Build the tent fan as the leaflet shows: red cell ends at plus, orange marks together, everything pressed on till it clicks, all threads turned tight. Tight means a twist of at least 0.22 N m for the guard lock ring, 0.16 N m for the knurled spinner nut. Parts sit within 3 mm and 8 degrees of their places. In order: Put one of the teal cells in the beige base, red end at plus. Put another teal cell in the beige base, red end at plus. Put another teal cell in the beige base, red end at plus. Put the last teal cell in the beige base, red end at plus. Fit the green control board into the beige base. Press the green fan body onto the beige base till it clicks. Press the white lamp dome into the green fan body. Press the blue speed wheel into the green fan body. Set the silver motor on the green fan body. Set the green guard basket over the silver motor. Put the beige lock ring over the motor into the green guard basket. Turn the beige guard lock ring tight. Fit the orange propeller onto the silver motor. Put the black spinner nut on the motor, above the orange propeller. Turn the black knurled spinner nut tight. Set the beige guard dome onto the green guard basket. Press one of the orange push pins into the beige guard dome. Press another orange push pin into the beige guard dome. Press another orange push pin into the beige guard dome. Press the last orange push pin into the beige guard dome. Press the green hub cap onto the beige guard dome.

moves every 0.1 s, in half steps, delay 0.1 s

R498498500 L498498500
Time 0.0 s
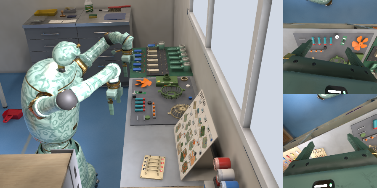C530 R458719599500600500522500598110e412670543 L472716700500600499523501597110e440681762

R498492500 L498492500e494486500
R496476500500500498500e494482502 L496476500e484462500
R494458502e490468506 L494458502500500498500e480446498
R494450502e490460510 L494450502e482444496
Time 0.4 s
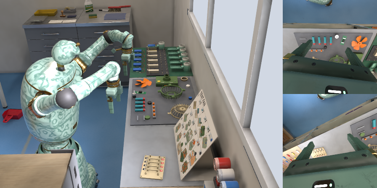C530 R458716599501600500522500598110e411668543 L472713700500600499523501597110e439678762

R498454500e490458510 L498454500e486448496
R504466498e492462510 L504466500e490452496
R504484498500500502500e498476506 L504482500e494466496
L502496500e498486498
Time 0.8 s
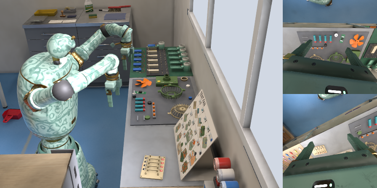C530 R458707599500600500522500598110e409660545 L472704700500600499523501597110e435666761

hold
hold
L498496500500500500500
hold
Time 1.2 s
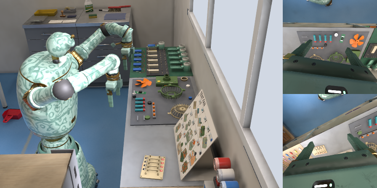C530 R458707599499600500522500598110e409659546 L472704700500600499523501597110e435664761

B501499498
B503496494
B506492487
B510487480
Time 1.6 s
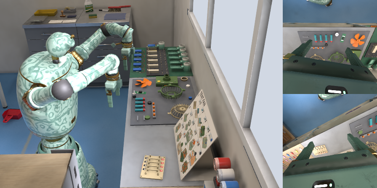C530 R458707597500600500523500597110e409659544 L473704698500600499524501597110e436664759

B513483473
B515479467
B517476462
B520473459
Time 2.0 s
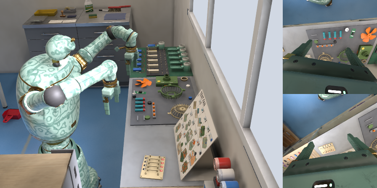C530 R456707578500600500532500595110e403659532 L480704677500600499533501595110e447664744

B521472456
B521470454
B521470453
B522470454
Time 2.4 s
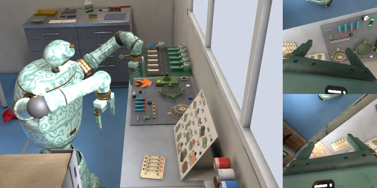C530 R450707549500600500544500590110e392659512 L487704644500600499545501589110e463664716

B521471455
B520473458
B518476461
R499498503 B516479466
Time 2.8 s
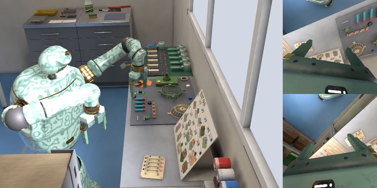C530 R441707522500600500556500583110e378659492 L490704612500600500556501583110e476664685

B513482472
B510486478
B507490485
B504495492
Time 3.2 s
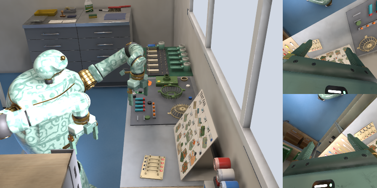C530 R433707507500600501562500578110e367659481 L489704592500600500563500578110e482664665

hold
hold
hold
hold
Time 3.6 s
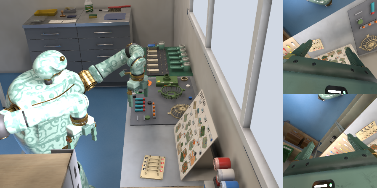C530 R432707506500600500563500578110e365659479 L489704591500600499564501577110e483664661

hold
hold
hold
hold
Le511520495
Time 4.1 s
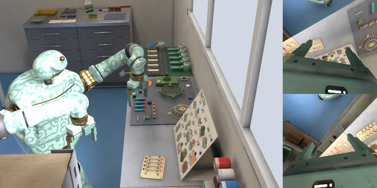C530 R432707506500600500563500578110e365659480 L489704591500600499564501577110e483664661

Le515530495
Le514530493
hold
hold
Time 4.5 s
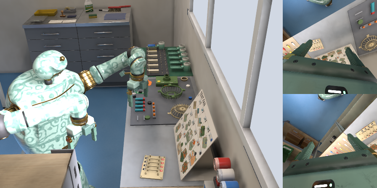C530 R432707506500600500563500578110e365659479 L489704591500600499564501577110e485669660

hold
E507498
E529491
E561480
E594469
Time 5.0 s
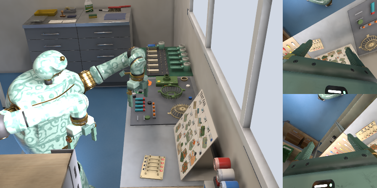C530 R432707506500600500563500578110e365659479 L489704591500600500564501577110e486669660

E616462
E622460
E609464
E580474
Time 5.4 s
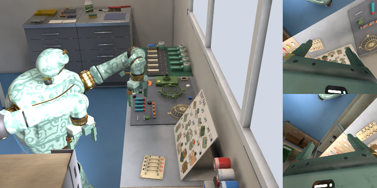C530 R432707506500600500563500578110e365659479 L489704591500600500564501577110e486669660

hold
hold
hold
hold
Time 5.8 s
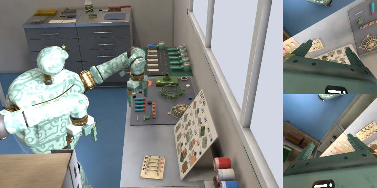C530 R432707506500600500563500578110e365659479 L489704591500600500564501577110e486669660

hold
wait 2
R490500499 L498506512500504500473
R476500495 L498516527500508500500
R455498490 L498532547500516500500
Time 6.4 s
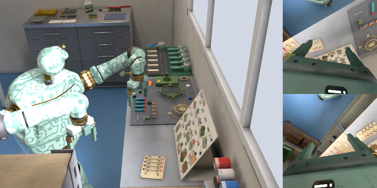C530 R432707506500600500563500578110e365659479 L489705591500600500564501577095e485670661

R435498488 L498544568500522500500
R417498485 L497552583500526500500
R405498481 L498556587500528500500
R400498478 L498560589502528501500
